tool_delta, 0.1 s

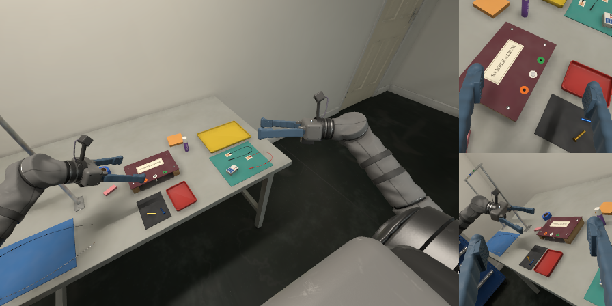R 104 370 503, -98 10 18, 20 37 91, 124. L -351 525 470, 48 62 62, 79 1 -62, 124. Camera 671, 0 69 72, 100 0 0

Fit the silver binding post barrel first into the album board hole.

R500500500 L500500494499498500500
